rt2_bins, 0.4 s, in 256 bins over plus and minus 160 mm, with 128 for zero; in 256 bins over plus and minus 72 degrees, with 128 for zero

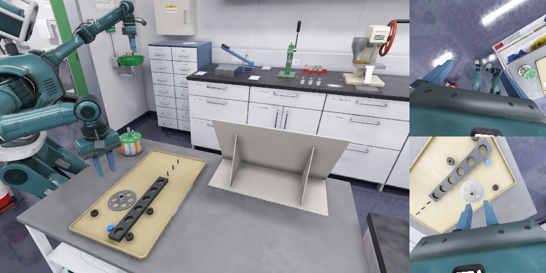R 311 -559 161, 0 0 -100, -93 -36 0, 27. L 530 233 405, 0 0 -100, 0 -100 0, 110. Base. Camera 387 -1202 592, 33 81 -49, 92 -38 -2

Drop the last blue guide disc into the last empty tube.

0 113 68 95 128 128 147 193 128 128 128 128 128 128 0 128 128 128
